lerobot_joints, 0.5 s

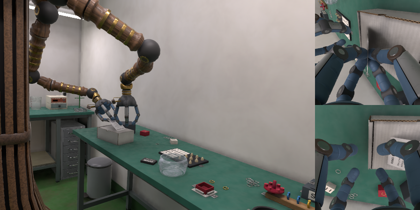R joints 20 64 -113 97 57 -76 22, 538 33 960, 5 -5 -100, 42 91 -3, 58, tips 0 -39 179, 38 0 179, 0 39 179, -38 0 179. L joints -65 -36 51 104 83 -54 -34, 489 165 958, 31 -78 -55, -77 13 -62, 3, tips 0 12 177, 12 1 177, 1 -11 178, -11 0 177. Torso joints 618. Base. Camera -51 -1320 1270, 51 85 -12, 86 -51 6
{"right_j1.pos": 20.0, "right_j2.pos": 63.9, "right_j3.pos": -112.8, "right_j4.pos": 96.9, "right_j5.pos": 57.0, "right_j6.pos": -75.6, "right_j7.pos": 22.3, "right_grip.pos": 30, "right_thumb_x.pos": 0.0, "right_thumb_y.pos": -38.7, "right_thumb_z.pos": 178.7, "right_index_x.pos": 38.2, "right_index_y.pos": -0.3, "right_index_z.pos": 179.0, "right_middle_x.pos": 0.4, "right_middle_y.pos": 38.7, "right_middle_z.pos": 178.8, "right_ring_x.pos": -38.2, "right_ring_y.pos": -0.2, "right_ring_z.pos": 178.9, "left_j1.pos": -64.9, "left_j2.pos": -35.8, "left_j3.pos": 50.6, "left_j4.pos": 104.1, "left_j5.pos": 82.7, "left_j6.pos": -54.1, "left_j7.pos": -34.3, "left_grip.pos": 2, "left_thumb_x.pos": 0.0, "left_thumb_y.pos": 12.0, "left_thumb_z.pos": 177.4, "left_index_x.pos": 12.0, "left_index_y.pos": 0.6, "left_index_z.pos": 176.7, "left_middle_x.pos": 0.8, "left_middle_y.pos": -10.6, "left_middle_z.pos": 177.5, "left_ring_x.pos": -11.5, "left_ring_y.pos": 0.0, "left_ring_z.pos": 177.3, "t1.pos": 618.4, "forward.pos": 0.0, "left.pos": 0.0, "turn_left.pos": 0.0}

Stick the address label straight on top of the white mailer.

{"right_j1.pos": 15.6, "right_j2.pos": 60.6, "right_j3.pos": -112.7, "right_j4.pos": 92.2, "right_j5.pos": 54.8, "right_j6.pos": -74.1, "right_j7.pos": 23.8, "right_grip.pos": 30, "right_thumb_x.pos": 0.0, "right_thumb_y.pos": -39.3, "right_thumb_z.pos": 179.3, "right_index_x.pos": 38.5, "right_index_y.pos": -0.3, "right_index_z.pos": 179.1, "right_middle_x.pos": 0.4, "right_middle_y.pos": 39.2, "right_middle_z.pos": 179.4, "right_ring_x.pos": -38.5, "right_ring_y.pos": -0.2, "right_ring_z.pos": 179.0, "left_j1.pos": -69.2, "left_j2.pos": -36.9, "left_j3.pos": 50.7, "left_j4.pos": 107.0, "left_j5.pos": 66.8, "left_j6.pos": -55.1, "left_j7.pos": -20.0, "left_grip.pos": 0, "left_thumb_x.pos": 0.0, "left_thumb_y.pos": 8.0, "left_thumb_z.pos": 175.4, "left_index_x.pos": 6.0, "left_index_y.pos": -0.5, "left_index_z.pos": 173.7, "left_middle_x.pos": 0.8, "left_middle_y.pos": -1.6, "left_middle_z.pos": 172.5, "left_ring_x.pos": -5.5, "left_ring_y.pos": -1.0, "left_ring_z.pos": 174.3, "t1.pos": 618.4, "forward.pos": 0.1, "left.pos": 0.1, "turn_left.pos": 0.0}
